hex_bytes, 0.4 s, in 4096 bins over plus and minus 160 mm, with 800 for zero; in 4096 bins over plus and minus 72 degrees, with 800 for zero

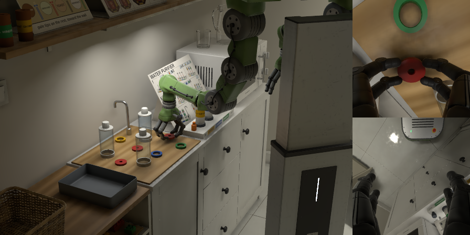R 474 717 2096, 0 100 0, -96 0 -27, 126, tips 18 -74 147, 18 74 147, -18 74 147, -18 -74 147. L -35 927 2042, 0 100 1, -84 0 -55, 33, tips 18 25 130, 18 -24 130, -18 -23 130, -18 25 131. Base. Camera 1749, 0 38 93, 100 1 0

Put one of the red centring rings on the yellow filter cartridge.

80080080080080080000080080080080080080080080080080080080080580577B800800800DAF8008008008007F980E800800800800800800800800800
